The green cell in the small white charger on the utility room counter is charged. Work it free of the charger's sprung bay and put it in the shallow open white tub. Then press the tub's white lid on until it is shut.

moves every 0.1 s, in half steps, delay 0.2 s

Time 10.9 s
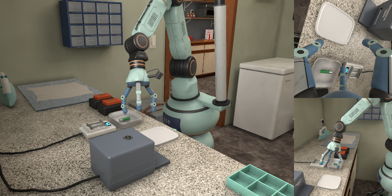C518 R497575460507592462420482442112t500436647i555532647m445532647e527470547

R536512471526460512500t500491500i511506499m489506499
R532518472526464512500
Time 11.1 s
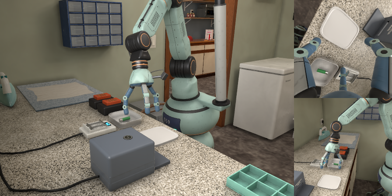C518 R501575458508596473432486429123t500430647i560535647m440535647e527472542

R527522474525470513500t500496501
R523524478522474513500t500497500i501501500
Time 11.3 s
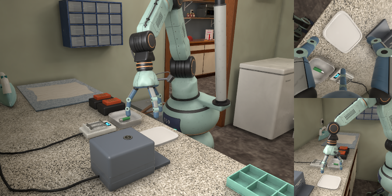C518 R505576455507598484444490418142t500422647i569540647m431540647e527475535

R518524481519480510500
R511516491510490505500
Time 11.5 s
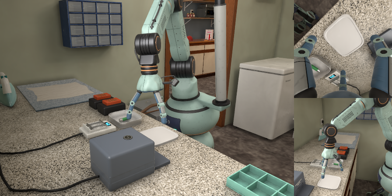C518 R507579452503600493453496412142t500420647i571541646m429541646e527478529

hold
R500498500500500500500
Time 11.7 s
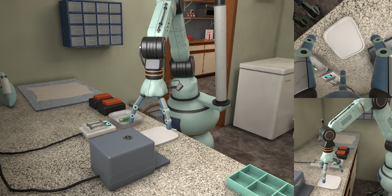C518 R509582451500600500459500409142t500418647i571541646m429541646e528480526

R500498500
hold
